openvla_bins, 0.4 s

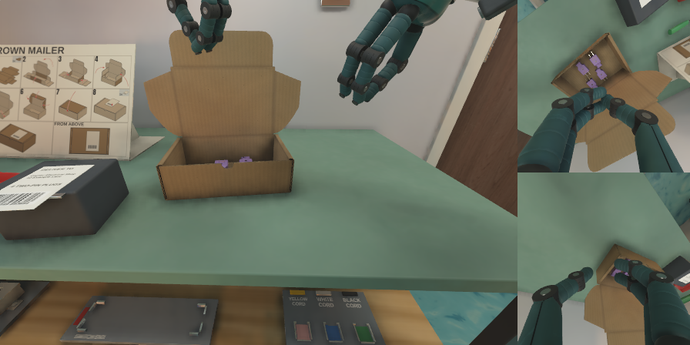R 151 -119 296, -29 73 61, -78 19 -60, 30, tips 0 -24 145, 12 23 146, -12 23 147. L -86 -193 300, -7 75 66, -82 -41 39, 0, tips 0 5 144, 12 -4 146, -12 -3 146. Base. Head -7 28. Camera 220, 0 -88 -47

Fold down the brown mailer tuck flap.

120 102 158 140 73 109 60 128 128 128 128 128 128 128 128 128 128 95 130 133 167 168 0 128 128 128 128 128 128 128 128 128 128 128 128 128 128
